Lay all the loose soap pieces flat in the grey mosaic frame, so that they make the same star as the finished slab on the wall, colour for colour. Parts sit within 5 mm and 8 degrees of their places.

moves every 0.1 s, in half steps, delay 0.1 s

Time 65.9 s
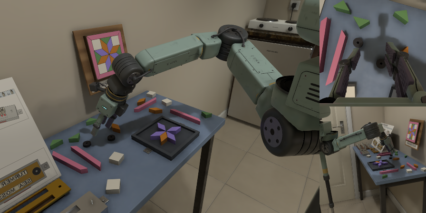C530 R449609408456586524549500587052e555546434

R452510573514564515500
R457508566515558511500
R468506552514546509500
R478508533509530505500
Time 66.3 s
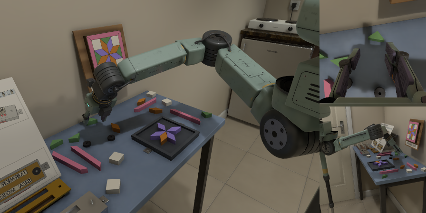C530 R440611423464579550581500559052e542549431

R489506515505514504500
hold
R500500500
hold
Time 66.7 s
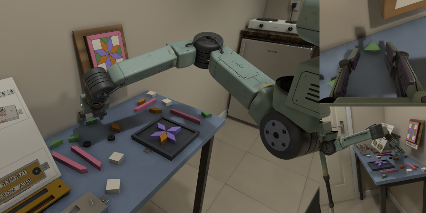C530 R438612426467577555586500551052e539550430

hold
hold
R497506503
R496512507
R490524516
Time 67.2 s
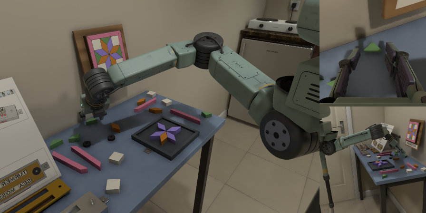C530 R437614427467577555586500551052e539551430

R487530521500498500500
R489526520
R494514511
R497504503500500500500
